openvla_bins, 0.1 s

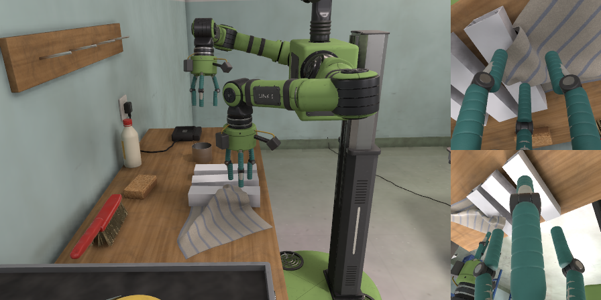R -70 -150 1165, -1 98 17, 11 -17 98, 66. L 40 73 966, 3 93 37, 1 37 -93, 45. Camera 519, -3 -93 -36

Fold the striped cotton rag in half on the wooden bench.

135 140 119 121 131 130 141 131 130 123 128 141 133 114
